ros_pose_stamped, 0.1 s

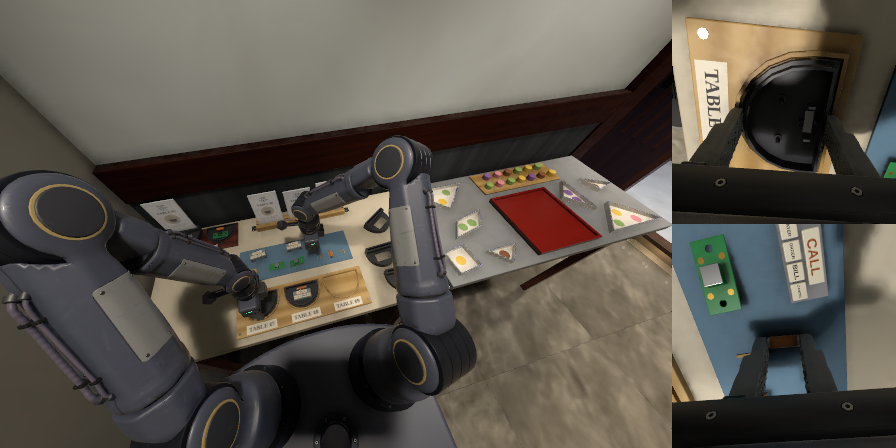R 483 -50 19, 0 0 -100, 100 -8 0, 27. L 320 152 23, 0 0 -100, 100 0 0, 70. Base. Camera 45 -19 727, 58 -16 -80, -26 -97 0
right_pose: {position: {x: 0.4834, y: -0.0498, z: 0.0191}, orientation: {x: 0.735, y: 0.678, z: -0.001, w: 0.001}}
right_gripper: {position: 0.0271}
left_pose: {position: {x: 0.3201, y: 0.1518, z: 0.0233}, orientation: {x: 0.706, y: 0.709, z: -0.002, w: 0.002}}
left_gripper: {position: 0.0697}
base: {forward: 0.0000, left: 0.0000, turn_left: 0.000}

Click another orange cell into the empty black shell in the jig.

right_pose: {position: {x: 0.4833, y: -0.0498, z: 0.0190}, orientation: {x: 0.735, y: 0.678, z: -0.001, w: 0.001}}
right_gripper: {position: 0.0001}
left_pose: {position: {x: 0.3201, y: 0.1518, z: 0.0231}, orientation: {x: 0.706, y: 0.709, z: -0.002, w: 0.002}}
left_gripper: {position: 0.0837}
base: {forward: -0.0001, left: -0.0001, turn_left: 0.000}
